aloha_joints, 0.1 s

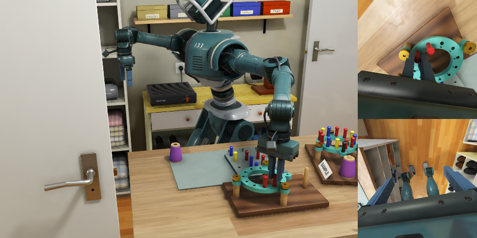R joints 102 27 -87 98 -78 97 -107, 437 -74 239, 0 0 -100, 0 -100 0, 110. L joints 38 96 -56 45 -73 80 -25, 224 780 116, 1 0 -100, 43 -90 0, 14. Torso joints 412. Base. Camera 858 1546 673, -36 -86 -36, -92 40 -3
[0.656, 1.677, -0.982, 0.792, -1.278, 1.397, -0.435, 0.12, 1.782, 0.467, -1.519, 1.715, -1.361, 1.687, -1.876, 1.00, 0.412, 0.000, 0.000, 0.000]

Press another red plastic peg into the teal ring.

[0.658, 1.675, -0.973, 0.787, -1.285, 1.411, -0.436, 0.26, 1.783, 0.467, -1.518, 1.715, -1.360, 1.688, -1.875, 1.00, 0.412, 0.000, 0.000, 0.000]
